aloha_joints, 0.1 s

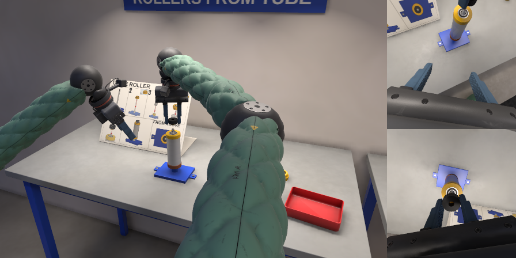R joints 91 -9 -83 45 -94 95 -157, 933 265 225, 0 0 -100, -52 85 0, 33. L joints 44 50 -25 113 -115 96 11, 784 352 226, 41 -23 -88, -48 -88 0, 78. Torso joints 717. Base. Camera 128 -257 633, 80 43 -42, 48 -88 -1
[0.777, 0.875, -0.439, 1.978, -2.002, 1.668, 0.184, 0.71, 1.590, -0.154, -1.456, 0.793, -1.640, 1.653, -2.744, 0.30, 0.717, 0.000, 0.000, 0.000]

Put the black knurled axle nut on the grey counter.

[0.762, 0.877, -0.441, 1.980, -2.009, 1.656, 0.182, 0.71, 1.563, -0.145, -1.410, 0.802, -1.693, 1.668, -2.612, 0.01, 0.726, 0.000, 0.000, 0.000]
